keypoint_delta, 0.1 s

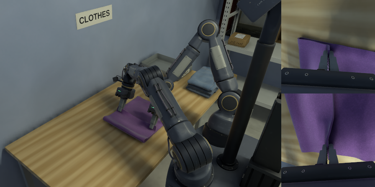R 86 815 950, -26 91 -32, 57 41 71, 4. L -82 815 1086, -26 91 -32, 57 41 71, 3. Base. Camera 842, 2 55 84, 100 -3 0

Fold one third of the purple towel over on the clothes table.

R498499500494497492513509515 L499499500513508514493495489 B500500500
